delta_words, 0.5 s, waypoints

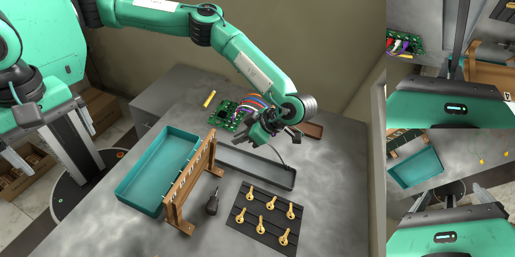R -249 307 247, 0 100 0, -63 0 -78, 110. L 136 495 431, -50 82 27, -46 1 -89, 13. Base. Camera 601, 0 72 69, 100 0 0

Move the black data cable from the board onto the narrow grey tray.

R right 0 tipaway 0 L left 3 down 19 away 1 close 13 B500500500
